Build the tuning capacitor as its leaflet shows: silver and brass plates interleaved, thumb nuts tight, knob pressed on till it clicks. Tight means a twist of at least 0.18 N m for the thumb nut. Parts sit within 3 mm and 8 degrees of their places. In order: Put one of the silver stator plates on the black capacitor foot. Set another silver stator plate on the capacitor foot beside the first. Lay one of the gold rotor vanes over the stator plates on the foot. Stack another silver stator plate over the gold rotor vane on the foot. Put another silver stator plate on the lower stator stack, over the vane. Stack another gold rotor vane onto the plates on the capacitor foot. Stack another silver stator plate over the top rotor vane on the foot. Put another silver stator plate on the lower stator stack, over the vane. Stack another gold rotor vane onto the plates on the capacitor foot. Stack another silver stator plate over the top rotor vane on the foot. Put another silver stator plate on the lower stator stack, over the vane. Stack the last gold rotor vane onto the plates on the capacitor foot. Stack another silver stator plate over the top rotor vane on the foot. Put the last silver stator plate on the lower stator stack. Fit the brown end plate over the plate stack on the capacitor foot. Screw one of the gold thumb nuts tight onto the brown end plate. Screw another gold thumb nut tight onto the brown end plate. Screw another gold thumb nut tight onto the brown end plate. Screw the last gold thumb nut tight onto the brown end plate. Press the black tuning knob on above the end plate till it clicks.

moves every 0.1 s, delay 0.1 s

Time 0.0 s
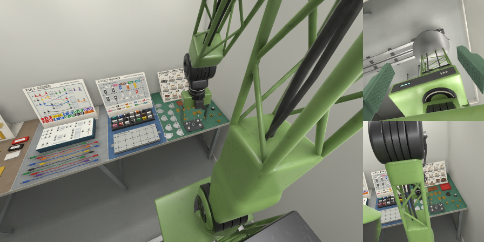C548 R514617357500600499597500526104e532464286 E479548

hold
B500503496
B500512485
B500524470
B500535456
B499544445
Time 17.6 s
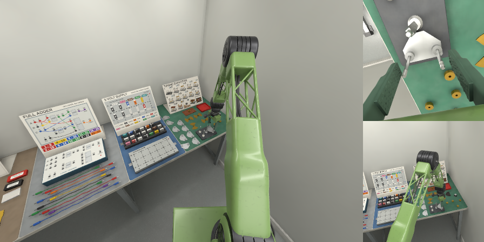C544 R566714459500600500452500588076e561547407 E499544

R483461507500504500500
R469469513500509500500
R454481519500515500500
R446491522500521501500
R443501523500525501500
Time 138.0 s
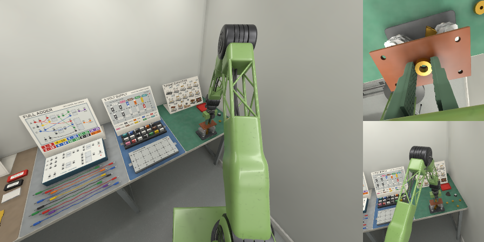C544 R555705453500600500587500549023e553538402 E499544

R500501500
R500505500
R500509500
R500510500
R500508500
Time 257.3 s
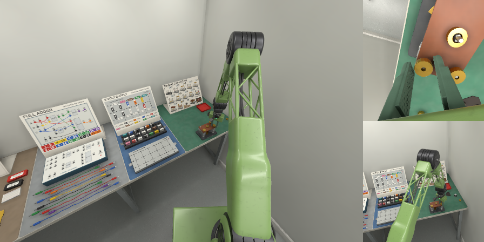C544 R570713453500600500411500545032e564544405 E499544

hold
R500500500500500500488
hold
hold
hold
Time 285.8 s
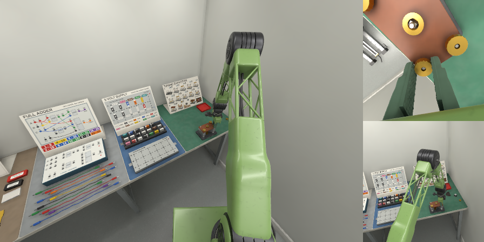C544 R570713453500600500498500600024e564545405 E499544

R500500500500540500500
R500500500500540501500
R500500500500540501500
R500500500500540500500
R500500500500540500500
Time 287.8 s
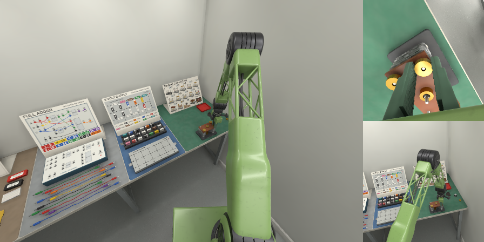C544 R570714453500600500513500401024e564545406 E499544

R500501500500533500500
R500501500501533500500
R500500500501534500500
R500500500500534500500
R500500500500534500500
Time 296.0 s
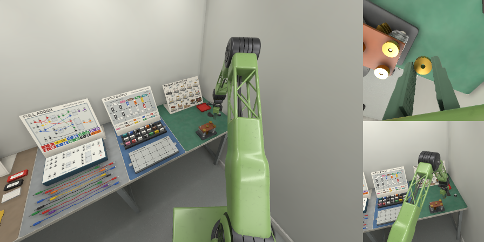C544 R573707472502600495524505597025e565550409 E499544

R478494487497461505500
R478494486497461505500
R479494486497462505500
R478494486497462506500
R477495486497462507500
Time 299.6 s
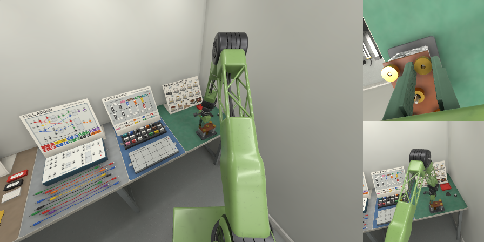C544 R540712452484599494462500592025e550545406 E499544

R500501500499542500500
R500501500499542500500
R500501500500542500500
R500501500500541500500
R500501500499540500500
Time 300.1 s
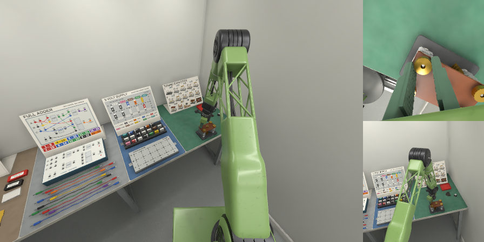C544 R540712452485599507539499592025e550542405 E499544

R500501500500539500500
R500501500500533500500
R500501500500525501500
R500501500500521501500
R501501500500520500500
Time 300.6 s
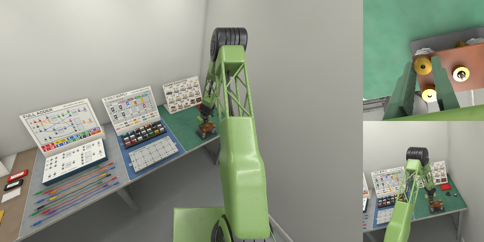C544 R540712452492599515587499550025e546541404 E499544

R500501500499517500500
R500501500499512501500
R500501500500510501500
R500501500500510500500
R500501500499510500500
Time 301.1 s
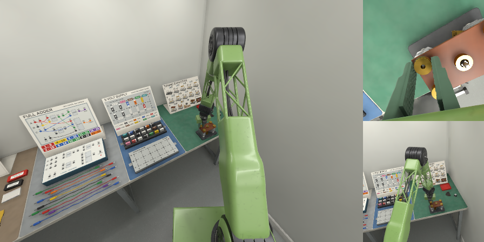C544 R540712452496599517597500524025e544540403 E499544

R500501500499510500500
R500501500499510500500
R500501500499510500500
R500501500499510500500
R500501500500510500500
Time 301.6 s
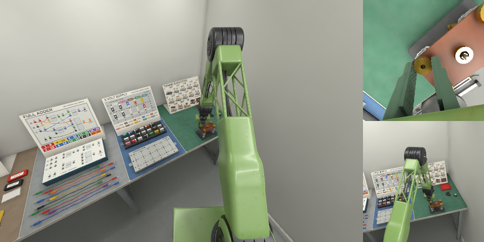C544 R541712452500599517600500503025e542540403 E499544

R500501500500510500500
R500501500500510500500
R500501500500511500500
R500501500500511500500
R500501500500511500500
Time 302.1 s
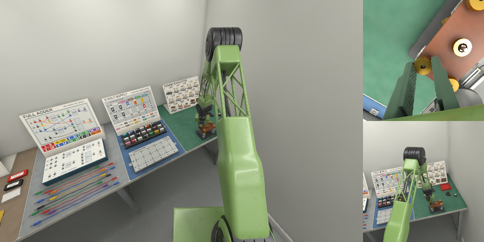C544 R541712452503599516599500483025e541540403 E499544

R500501500500512500500
R500501500500517500500
R500501500500522500500
R500501499500524500500
R500501499500529500500
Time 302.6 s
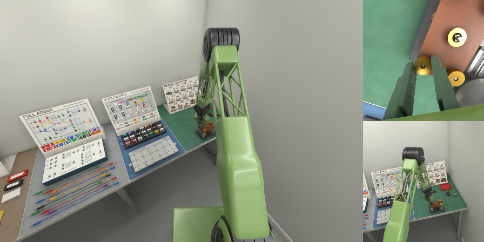C544 R541712452507599515591500459025e538541403 E499544

R500501499500536500500
R500501499500541500500
R500501499500542501500
R500501499500542501500
R500500499500542500500
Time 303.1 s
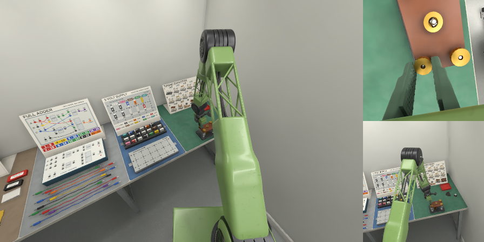C544 R541712452516599507542500409025e535542404 E499544

R500500499500542500500
R500500499501542500500
R500500499501542500500
R500500499500541500500
R500500499500541499500
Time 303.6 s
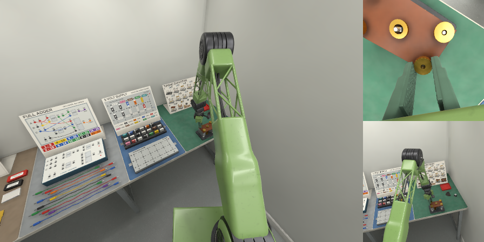C544 R541712451516599494465500406025e535545406 E499544

R500500499500541499500
R500500499500542500500
R500500500501541500500
R500500500500529499500
R500500500500512499500
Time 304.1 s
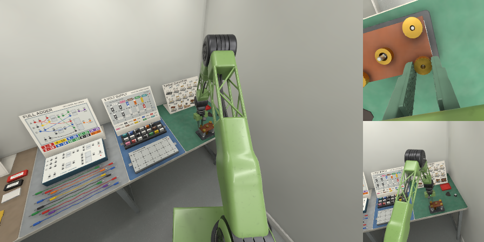C544 R540712451506599484409499458025e539547407 E499544

hold
hold
R500500500500499499510
R500500500500500499507
hold
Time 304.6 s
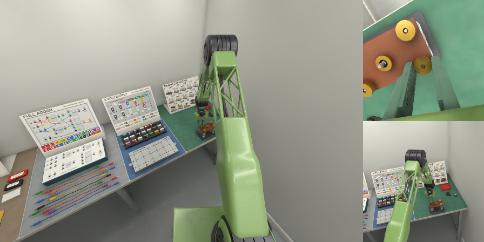C544 R541712451505598483405500468029e540547408 E499544

hold
R500500499501494500500
R502500498501479501500
R503500497501465501500
R503500499501459501500
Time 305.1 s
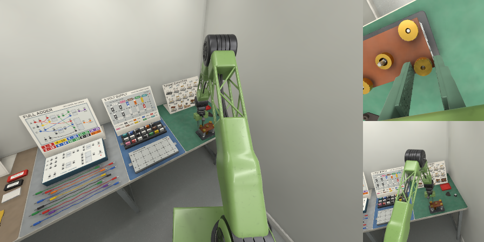C544 R541712451507599485410500456032e539547407 E499544

R501500501501458500500
R501499502501459500500
R501500502500459501500
R501500502500458501500
R500500502500458501500
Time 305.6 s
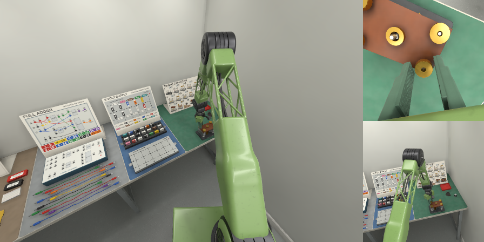C544 R542712451514599495468500405032e537544406 E499544

R499500502500459501500
R499500502500460502500
R499500502500462501500
R500500501500463501500
R499500500499466501500
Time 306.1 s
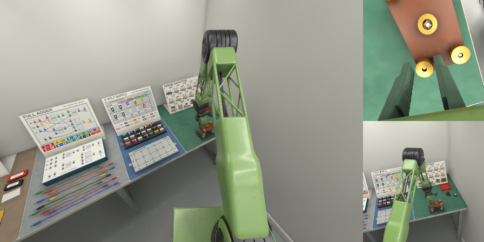C544 R542712452511599504536500407032e538542404 E499544

R500500501499469501500
R499500501499471500500
R499500500499472500500
R499500500499474501500
R499500500500474501500
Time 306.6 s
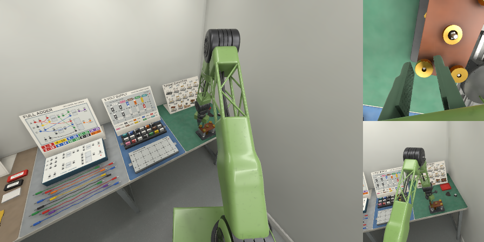C544 R541712453506599508583499444032e540542404 E499544

R499500500500474500500
R499500500499473500500
R499500500499473500500
R499500500499472500500
R499500499499472500500
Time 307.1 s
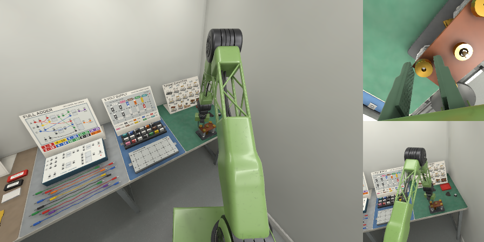C544 R541712453501600509600500490032e542542404 E499544

R500500499499471500500
R500500500499469499500
R500500500499468499500
R499500499499466499500
R500500499499464499500
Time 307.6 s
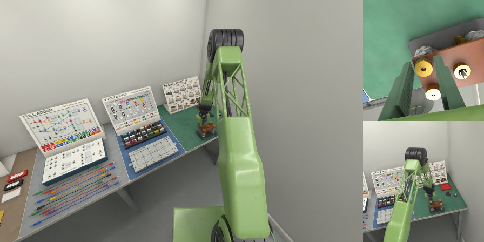C544 R540712452497600506587500549032e544542404 E499544

R500500500499462499500
R500500499499460499500
R500500499499459499500
R500500499499459499500
R500501500500459499500
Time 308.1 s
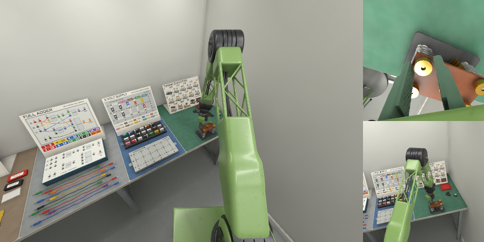C544 R540712452496600502540500592032e544543405 E499544

R500500499500458499500
R500500499500458499500
R501500500500459498500
R501500500501459498500
R500500500501459499500
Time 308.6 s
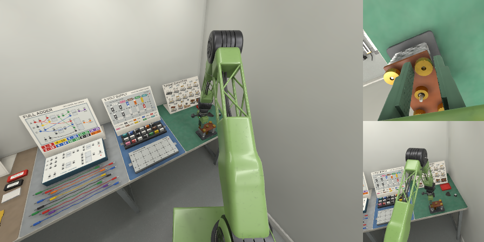C544 R540712452498600499456500590032e543543405 E499544

R500500500501459499500
R501500501501458499500
R500500501501463500500
R500500500500480500500
R500500500500494500488
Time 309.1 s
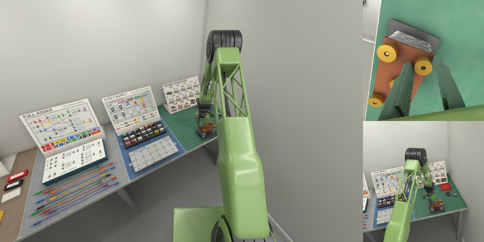C544 R540712452500600500406500535032e542543405 E499544

R500500500
hold
hold
hold
R500500500500500500492
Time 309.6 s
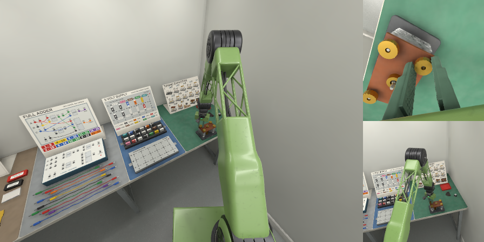C544 R541712452500600500404500530025e542543405 E499544

R500500500500505500500
R500500500500521500500
R500500500500535500500
R500500500500541500500
R500500500500542500500
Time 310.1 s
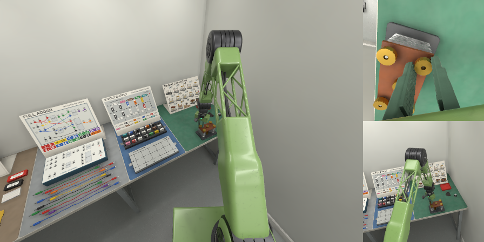C544 R541712452500600500413500549025e542543405 E499544

R500500500500542500500
R500500500500541500500
R500500500500541500500
R500500500500542500500
R500500500500542500500
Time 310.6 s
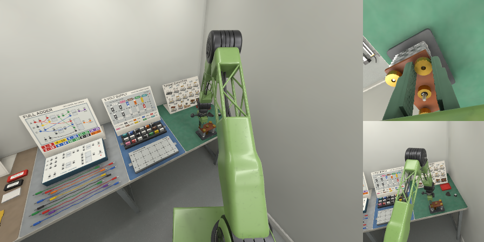C544 R541712452500600500480500598025e542543405 E499544

R500500500500542500500
R500500500500542500500
R500500500500541500500
R500500500501541500500
R500500500501542500500
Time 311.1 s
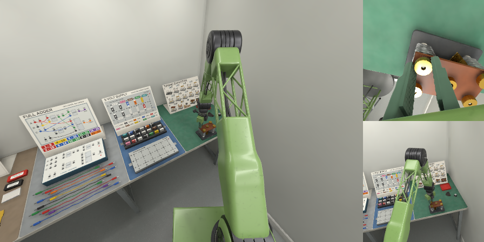C544 R541712452500600500549500587025e542543405 E499544

R500500500500542500500
R500500500500541500500
R500500501500541500500
R500500501500542500500
R500500501501542500500
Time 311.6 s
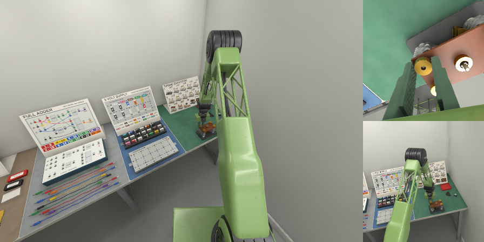C544 R541712452500600500598500520025e542543405 E499544

R500500501501542500500
R500500501500542500500
R500500501500541500500
R500500501501541500500
R500500501501542500500
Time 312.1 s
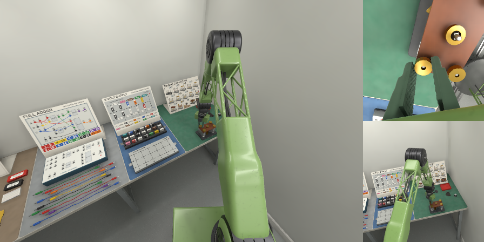C544 R540712452500600499583499444025e542543405 E499544

R500500500500542500500
R500500500501541500500
R500500500501541500500
R500500500500542500500
R500500500500542501500
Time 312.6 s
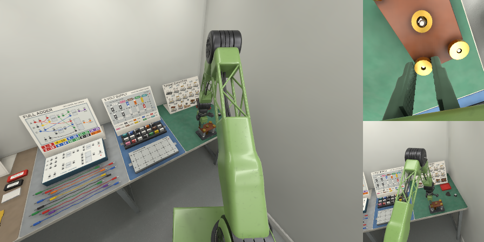C544 R540713452501600500520500402025e542543405 E499544

R500500500501537500500
R501500500500521500500
hold
hold
R500500500500517500500
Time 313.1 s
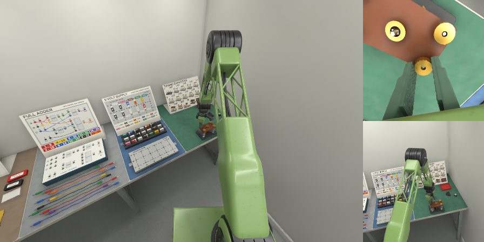C544 R540713452500600500470500405025e542543405 E499544

R500500500500535500500
R500500500500541500500
R500500500500541500500
R501500500500542500500
R501500500500539500500
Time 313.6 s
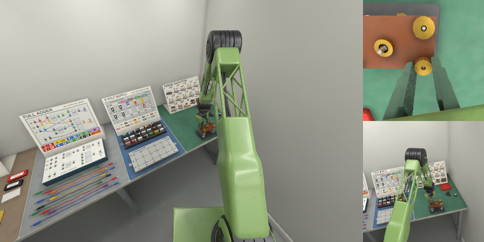C544 R540713452500600500424500436025e542543405 E499544

R500500500500524500500
hold
hold
R500500500500500500500
hold
R500500500500500500510
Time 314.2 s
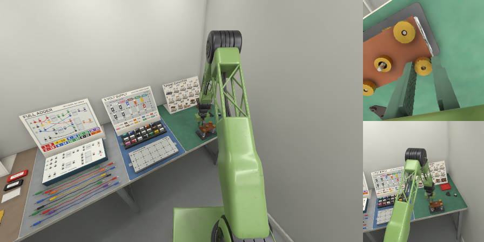C544 R540713452500600500405500468025e542543405 E499544

R500500500500500500507
hold
hold
R500500500500497500500
R500500500500483500500
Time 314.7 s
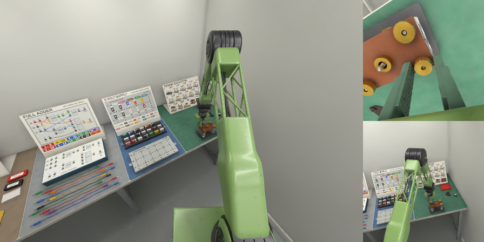C544 R540713452500600500405500468032e542543405 E499544

R500500500500467500500
R500500500500460500500
R500500500500459500500
R500500500500458500500
R500500500500458500500
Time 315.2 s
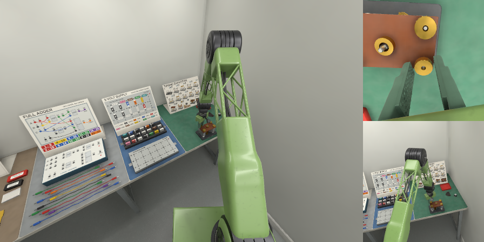C544 R540713452500600500431500427032e542543405 E499544

R500500500500458500500
R500500500500459500500
R500500500500459500500
R500500500500458500500
R500500500500458500500
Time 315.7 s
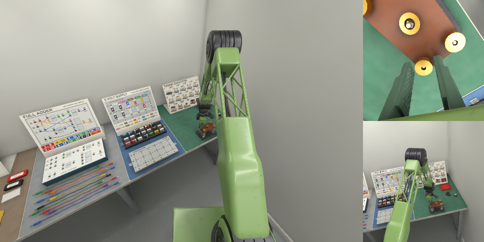C544 R540713452500600500503500400032e542543405 E499544

R500500500500459500500
R500500500500459500500
R501500500500458500500
R501500500500458500500
R500500500500459500500
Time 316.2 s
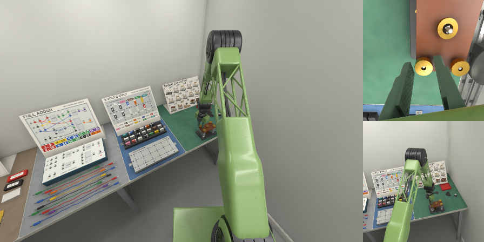C544 R540713452500600500573500431032e542543405 E499544

R499500500500459499500
R500500500500458499500
R500500500500458500500
R500500500500459500500
R500500500500459500500
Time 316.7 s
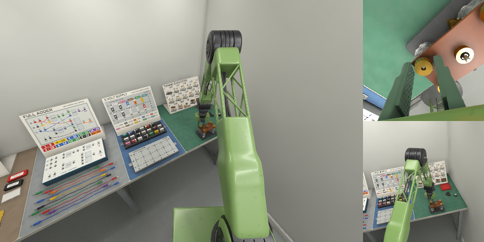C544 R541713452500600500599500511032e542543405 E499544

R500500500500458500500
R500500500500458500500
R500500500500459499500
R500500500500459499500
R500500500500458500500
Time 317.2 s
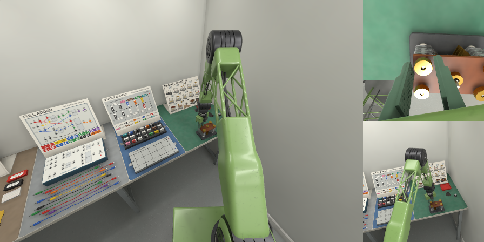C544 R541713452500600500563500578032e542543405 E499544

R500500500499458500500
R500500500500459500500
R500500500500459500500
R500500500500458500500
R500500500500458500500
